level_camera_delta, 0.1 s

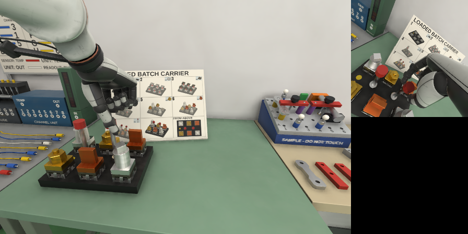R -186 202 422, 0 100 2, 10 -2 99, 7, tips 1 46 176, 42 85 178, 9 63 98, -14 59 88, -31 58 79. Base. Camera 1180, 0 40 92, 100 1 0

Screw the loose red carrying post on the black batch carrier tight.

R500500500500500500493t506510499i496491498m500500500r500500500l501500499 B500500500
